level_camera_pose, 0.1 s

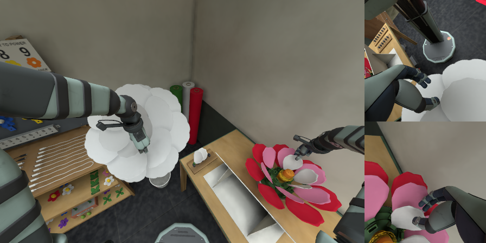R 585 563 311, -17 97 -19, 69 26 68, 21, tips 12 22 104, 20 56 105, 5 56 105, -8 34 51. L -183 429 291, -31 86 40, -57 -51 64, 31, tips 13 -18 104, 20 -61 106, 5 -61 105, -8 -34 55. Base. Camera 826, 0 71 71, 100 0 0
R646641328483597481569526568021t500500500i500500500m500500500r500500500 L454607323469586540443449564031t500500500i500500500m500500500r500500500 B500500500

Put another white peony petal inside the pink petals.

R647636329483597480569526568031t500495500i500505500m500504500r500499503 L454607323469586540442449564031
